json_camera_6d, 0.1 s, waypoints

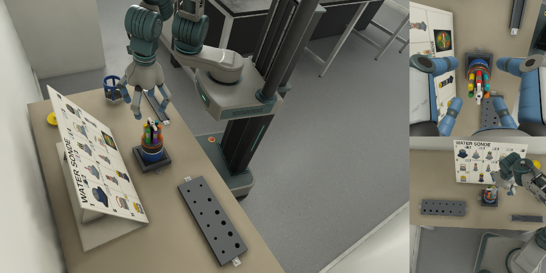R -190 -105 817, -17 64 75, 96 27 -1, 90, tips 0 -55 158, 54 0 157, 0 54 158, -54 0 158. Camera 819, 16 -63 -76
{"arm": {"position": [-0.190, -0.105, 0.817], "rotation": [0.209, -0.722, 0.660, 0.963, 0.268, -0.012], "gripper": 0.090, "thumb": [0.000, -0.055, 0.158], "index": [0.054, 0.000, 0.157], "middle": [0.000, 0.054, 0.158], "ring": [-0.054, 0.000, 0.158]}}

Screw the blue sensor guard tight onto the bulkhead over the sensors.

{"arm": {"position": [-0.260, -0.171, 0.891], "rotation": [0.219, -0.721, 0.657, 0.962, 0.271, -0.023], "gripper": 0.095, "thumb": [0.000, -0.057, 0.158], "index": [0.057, 0.000, 0.157], "middle": [0.000, 0.057, 0.158], "ring": [-0.057, 0.000, 0.158]}}
